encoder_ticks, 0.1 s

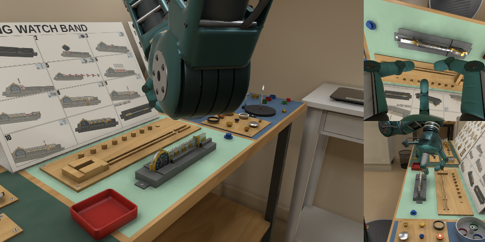R joints 53 16 102 -40 -102 -118, 258 -355 92, 0 0 -100, 64 77 0, 43, tips 0 -30 137, 26 15 137, -25 15 137. Torso joints 779. Base. Camera 88 206 295, 25 -90 -35, -96 -28 3
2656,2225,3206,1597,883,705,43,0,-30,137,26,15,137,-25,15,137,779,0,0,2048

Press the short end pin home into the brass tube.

2694,2204,3224,1596,885,709,32,0,-27,136,21,12,136,-20,12,136,779,0,0,2048
